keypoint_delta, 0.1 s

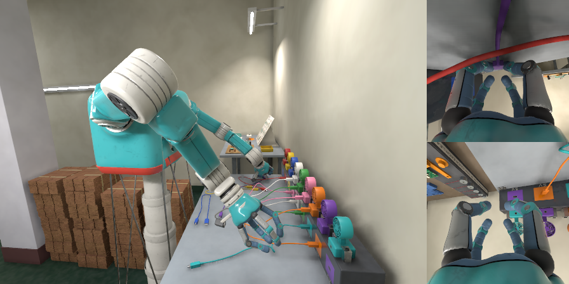R 126 341 471, 64 71 -30, 76 -50 42, 34, tips 0 -24 123, 24 0 123, 0 24 123, -24 0 123. L 288 446 1201, 44 70 57, -89 44 14, 24, tips 0 20 122, 17 0 121, 0 -18 122, -18 0 121. Base. Camera 465, -1 19 98, 100 5 0

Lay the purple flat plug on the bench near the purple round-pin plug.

R501500500503498503496503499i501500500m500501500r500500499 L499505502516491498483508503t500487493i484500490m500518490r517500490 B500500500
